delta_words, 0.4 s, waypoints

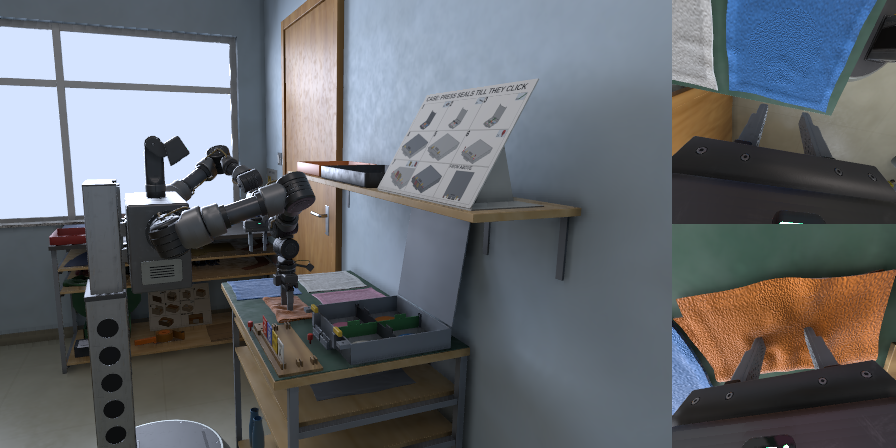R -169 580 1653, 1 100 1, 41 0 -91, 55. L -321 450 1977, 0 100 0, -93 0 -35, 45. Base. Camera 1381, 0 17 99, 100 -1 0

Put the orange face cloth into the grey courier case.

R left 3 up 10 cw 1 close 3 L right 0 tipaway 0 B500500500
